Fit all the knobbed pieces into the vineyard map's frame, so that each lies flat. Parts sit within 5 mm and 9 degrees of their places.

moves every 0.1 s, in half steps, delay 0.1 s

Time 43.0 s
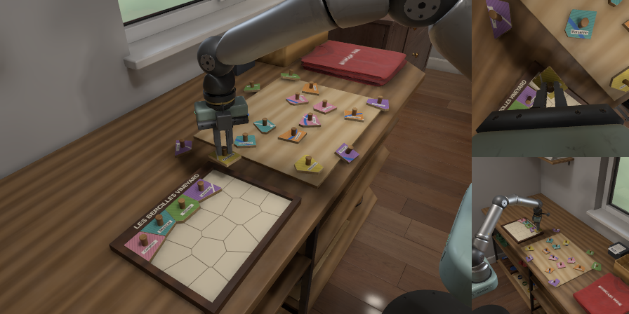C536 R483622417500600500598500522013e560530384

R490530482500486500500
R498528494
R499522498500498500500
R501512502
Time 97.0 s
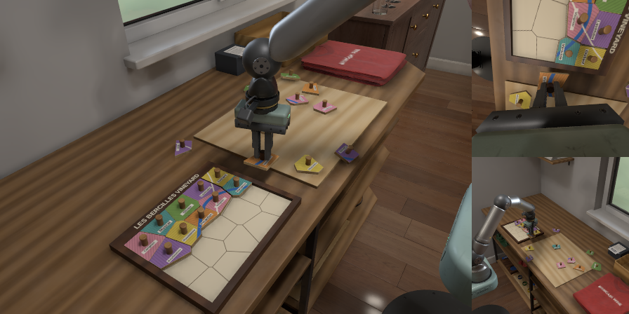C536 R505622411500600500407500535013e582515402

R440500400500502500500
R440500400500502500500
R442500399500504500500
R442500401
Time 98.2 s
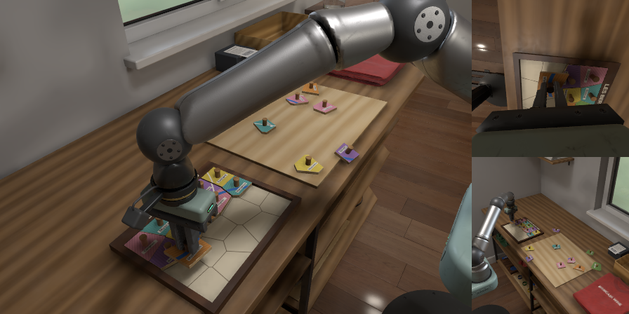C536 R469624350501600500409500541013e553538373

R497528497
R499522498
R502512499
hold
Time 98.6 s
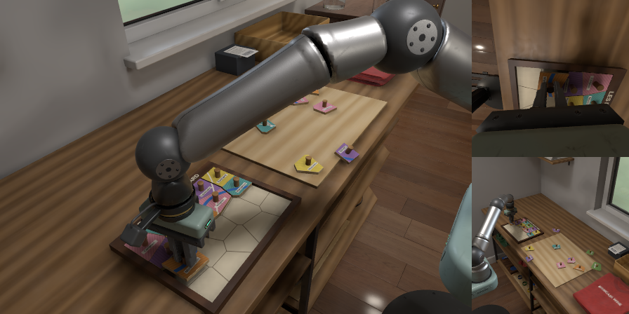C536 R468629349500600501409500542013e551541372

hold
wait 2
R498502501
R497504499497502499500
R500508500
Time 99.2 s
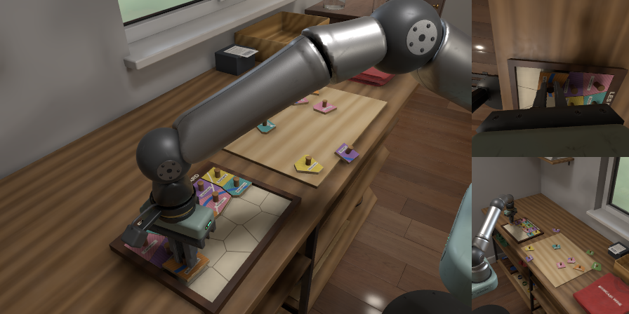C536 R468630349500600500409500542013e551541372

R500512500
R497512499
R494510501
R496508500
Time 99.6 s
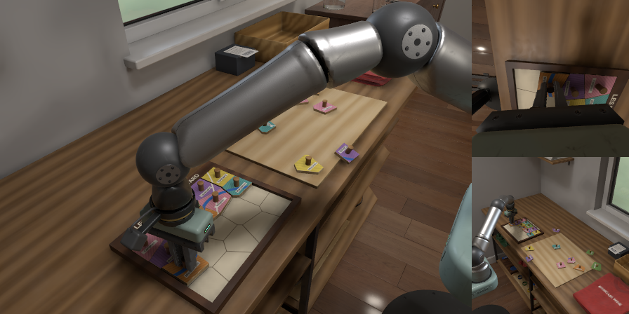C536 R468632349500600499410501543013e550543372

R497506499
hold
hold
R500500500500500500515
hold
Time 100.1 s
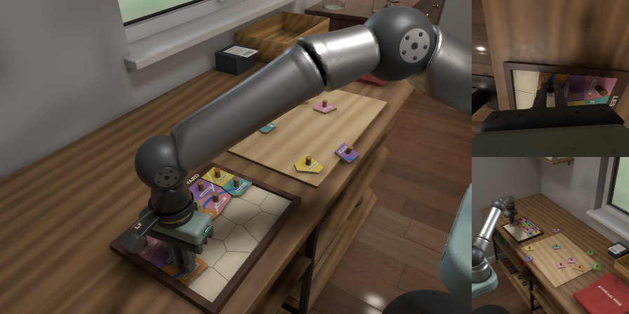C536 R467633348500600499410501543013e549544372

hold
hold
R500492500
R500480500
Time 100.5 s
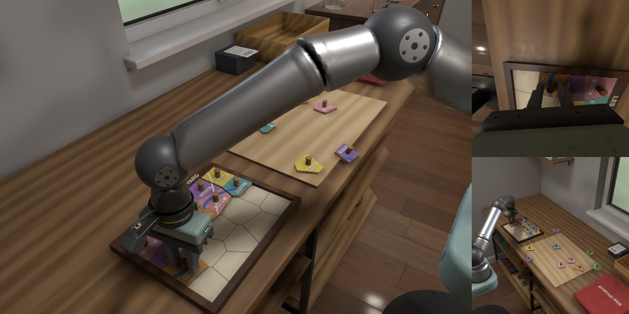C536 R467633348500600499410501543028e549544372

R502468506
R506462515
R517468534
R528484560500502500500
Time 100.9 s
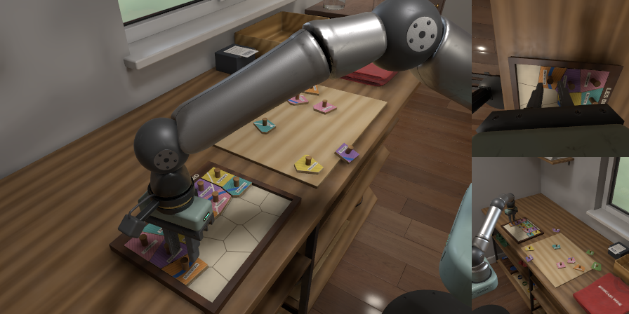C536 R468626351500600499410500543028e551541373

R539496586
R545500600
R550500607
R551500609500502500500
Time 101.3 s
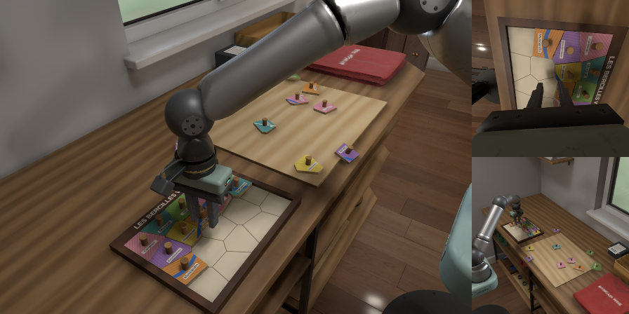C536 R477625370500600499410500544028e558531383

R551500609
R551500609
R551500609
R551500609502502499500
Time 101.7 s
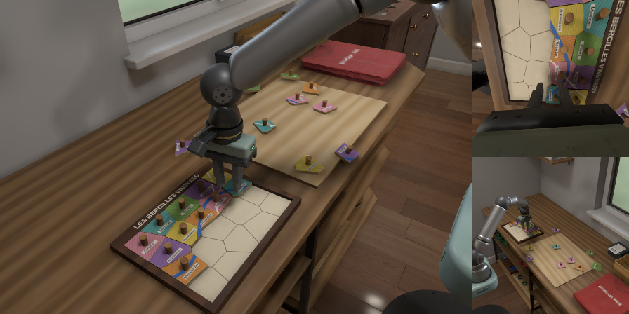C536 R489625395500600499410500545028e567524394

R551500609
R549500610
R549500610
R551500609500502500500
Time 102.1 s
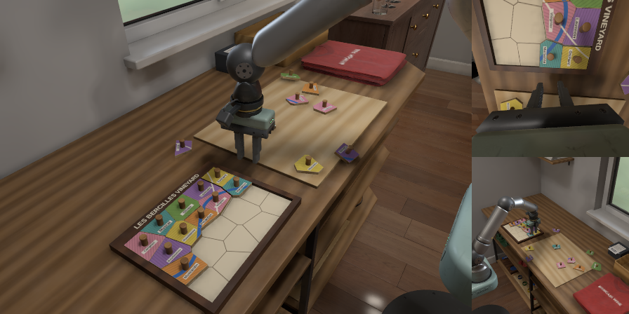C536 R500625419500600500411500545028e576520404

R551498609
R551500609
R551500609
R551500609500502500500
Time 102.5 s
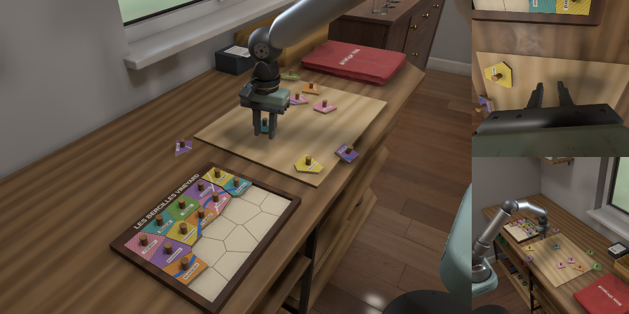C536 R511625443500600500411500546028e583520414

R549500610
R549500610502502499500
R549500610
R550500607
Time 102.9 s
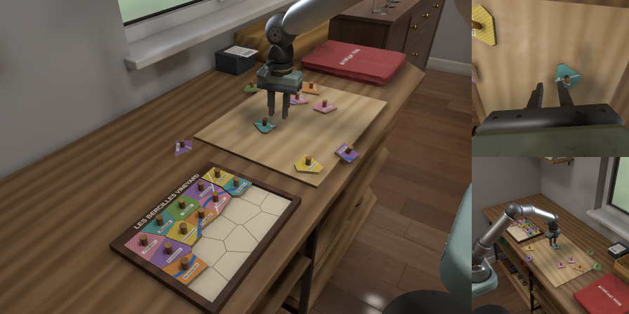C536 R522624467500600500412500547028e589522424

R551502609500502500500
R551502609
R549500605
R544500599
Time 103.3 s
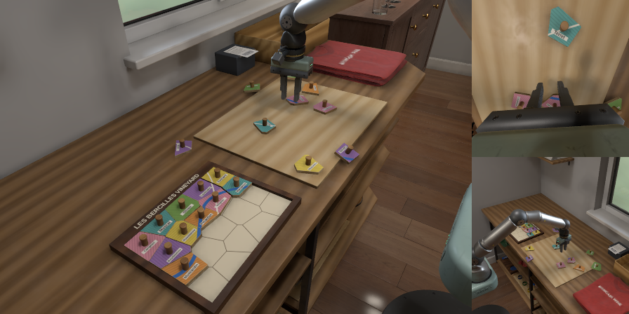C536 R533625491500600500412500548028e594528434

R536504580500502500500
R525508553
R513510529
R505510511502500499500
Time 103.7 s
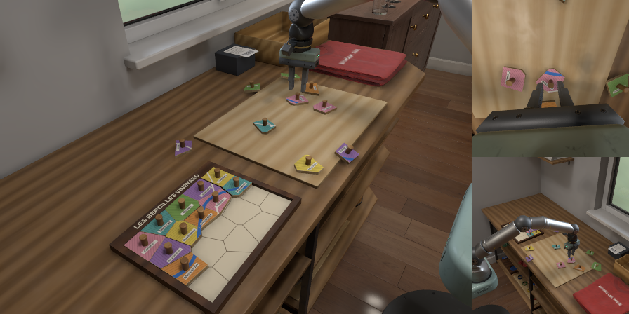C536 R540626507500600499413500549028e597536443

R501506502
hold
R500502500
hold
hold
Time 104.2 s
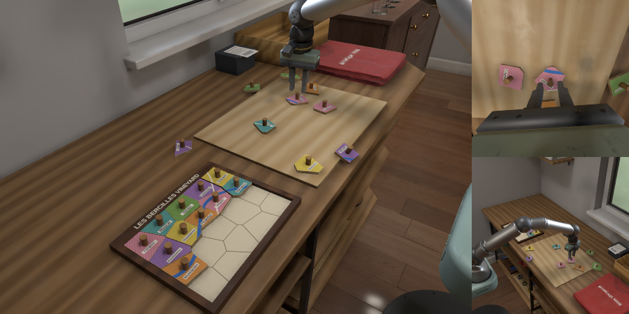C536 R541627507500600500413500549028e597537443

R499508498
R499518498
R500524500
R500522500
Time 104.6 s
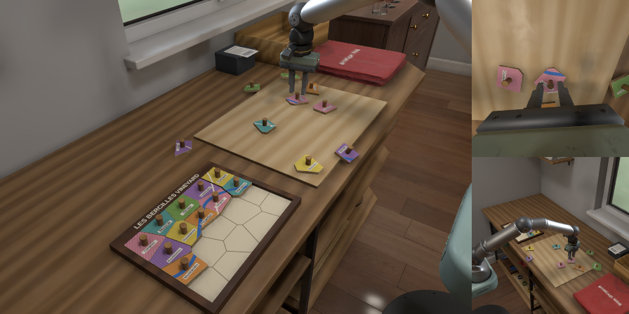C536 R541630507500600500413500549028e596537444

R500516500
R500510500
hold
R500502500
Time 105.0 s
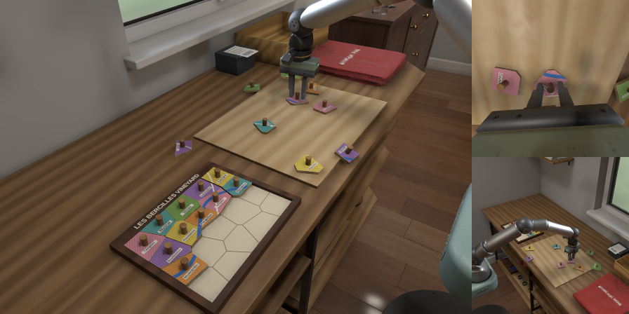C536 R541633507500600500413500549028e596539444

R500500500500500500471
hold
R500500500
hold
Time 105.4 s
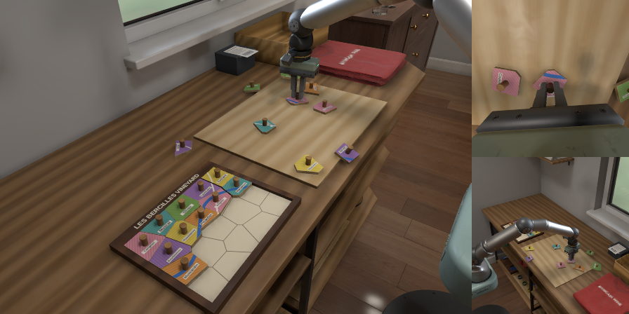C536 R541633507500600500413500549013e596539445

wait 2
R500486500
R500470500500502500500
R498456494500506500500
R493452483500510500500
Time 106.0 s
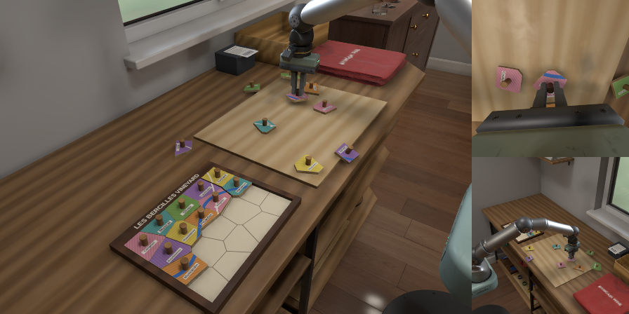C536 R541629507500600500413500550013e596538444

R482464458500512500500
R471480432500514500500
R462492412500516500500
R457496399500518500500
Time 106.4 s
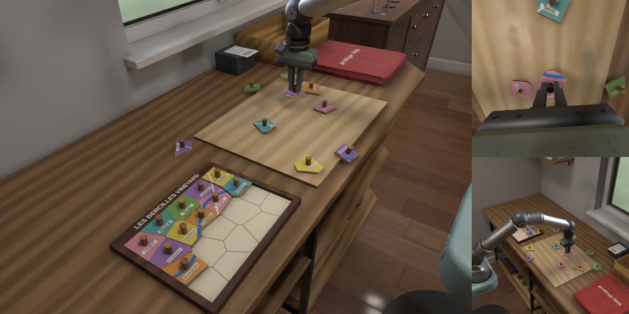C536 R536622496500600501419500558013e596530437

R454500393500518500500
R454500393498516501500
R455500395498516501500
R455500395499516498500
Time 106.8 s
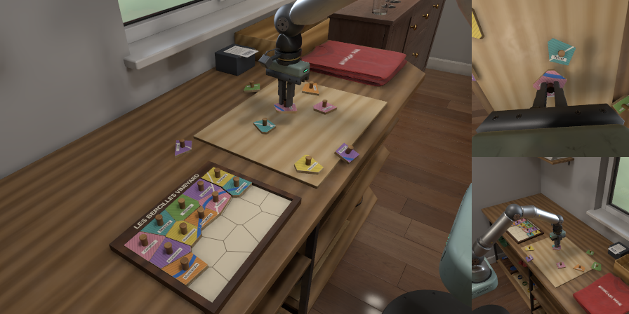C536 R525622469500600500428500570013e591521423

R454500393499516498500
R454500393500516500500
R455500395500516500500
R453498394498516501500
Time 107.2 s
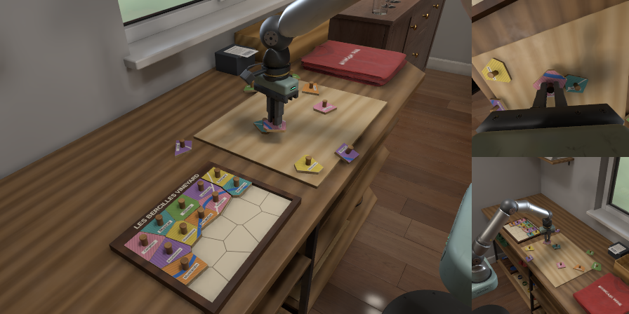C536 R516622449500600501436500577013e586518415

R454500393498516501500
R454500393500516500500
R454500393500516500500
R455500395500516500500e471502447
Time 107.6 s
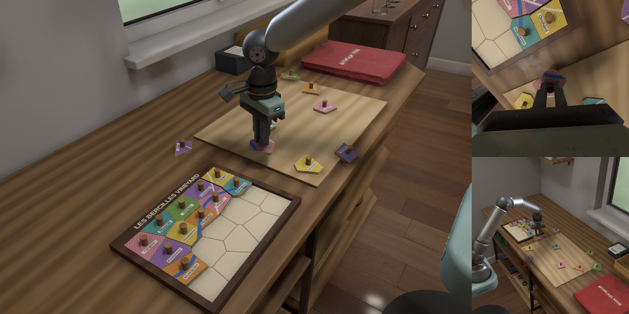C536 R504622422500600500448500585013e579517402

R455500395498516501500
R454500393498516501500
R455500395500516500500
R454500393500516500500
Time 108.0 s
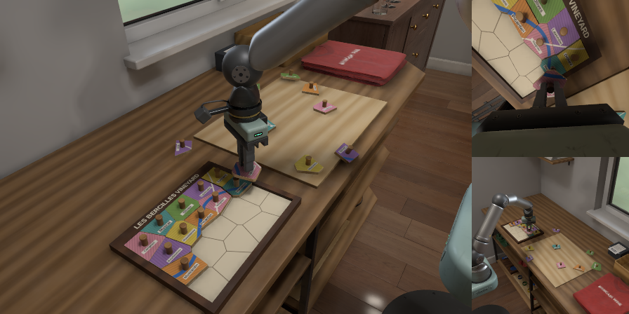C536 R496622402500600500458500591013e574518394

R454500393500516500500
R454500393500516500500
R454500393501516502500
R457500399499516503500
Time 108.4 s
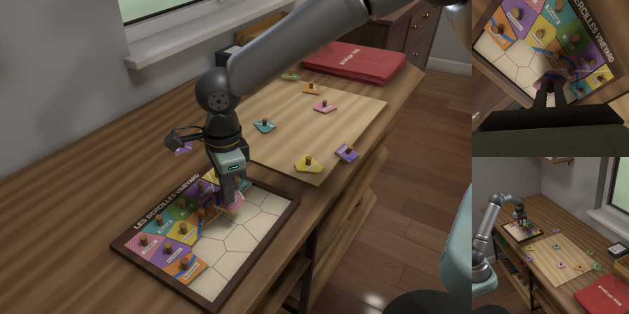C536 R485622378500600500469500595013e567522383

R463506414498516501500
R472514434500514500500
R484522461500510500500
R493530483498506501500
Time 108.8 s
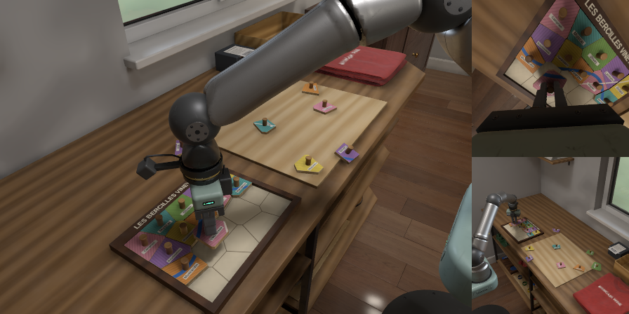C536 R478624360500600500480500598013e561528373

R497530497
R499522498
R500510500
hold
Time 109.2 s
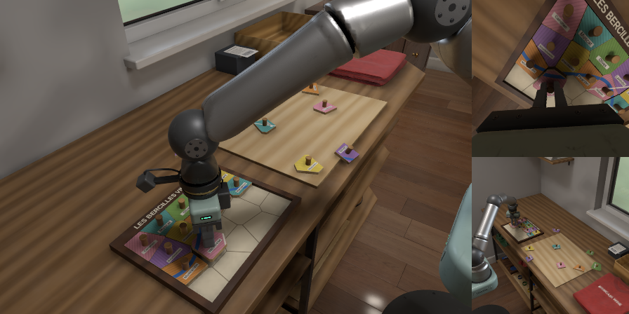C536 R478629359500600499482501598013e558531372

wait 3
R500502500
R498506501
R500510500
R500512500
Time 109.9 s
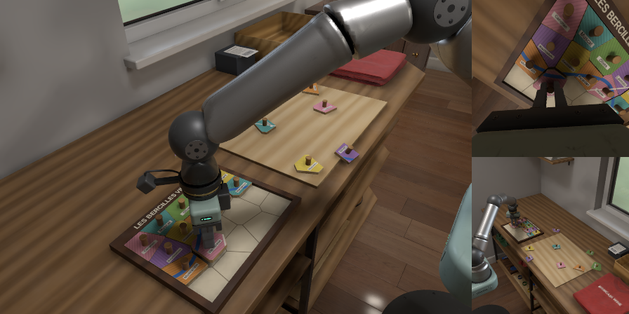C536 R478630359500600499482501598013e558531372

R496510502
R494510501
R496508502
R500506500
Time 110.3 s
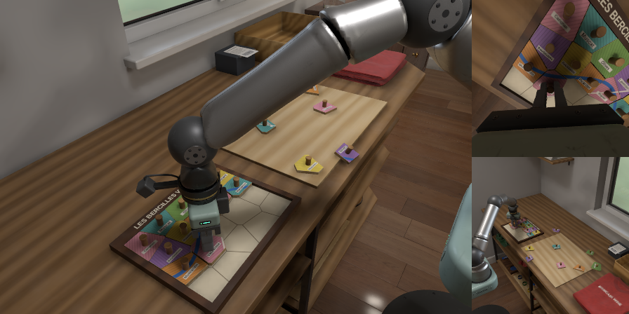C536 R477632360500600499482501598013e557533372

R500502500
hold
hold
R500502500500502500515
hold
